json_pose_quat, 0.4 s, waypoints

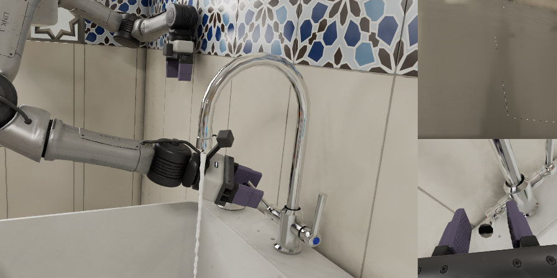R 404 -549 958, 89 -37 -25, -44 -84 -31, 49. L 449 -4 1131, 0 0 -100, 0 -100 0, 94. Camera -20 -1191 1220, 43 87 -22, 90 -43 7
{"right": {"position": [0.404, -0.549, 0.958], "rotation": [0.023, 0.741, -0.278, 0.611], "gripper": 0.049}, "left": {"position": [0.449, -0.004, 1.131], "rotation": [0.000, 1.000, 0.000, 0.000], "gripper": 0.094}}

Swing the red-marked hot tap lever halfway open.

{"right": {"position": [0.349, -0.520, 0.991], "gripper": 0.082}}
